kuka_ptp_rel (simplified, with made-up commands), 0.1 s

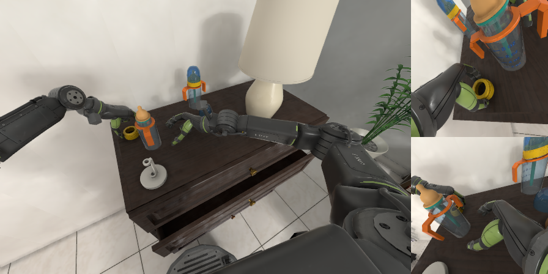R joints 62 46 -74 106 -127 27 -93, 527 -25 39, -1 84 -54, 100 2 0, 82, tips 15 -2 125, 24 95 126, 6 95 126, -9 40 66, -22 39 60. L joints 84 34 -84 70 102 -57 -31, 606 130 21, 1 0 -100, -49 87 0, 50, tips 15 -14 124, 24 -78 125, 6 -78 125, -10 -43 56, -22 -42 51. Torso joints 408. Base. Camera 100 -24 456, 65 -21 -73, -30 -95 0

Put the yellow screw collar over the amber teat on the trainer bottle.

R: PTP_REL {A1 -0.25, A2 -0.48, A3 0.23, A4 -0.06, A5 -0.67, A6 0.32, A7 0.44}
R: GRIP(81.1)
L: PTP_REL {A1 0.13, A2 0.00, A3 0.06, A4 -0.01, A5 0.03, A6 -0.16, A7 0.03}
L: GRIP(34.9)
L: SET_thumb({thumb_x 0.9, thumb_y -2.5, thumb_z -2.2})
L: SET_index({index_x -0.4, index_y 1.3, index_z -0.5})
L: SET_middle({middle_x -0.5, middle_y 1.4, middle_z -0.6})
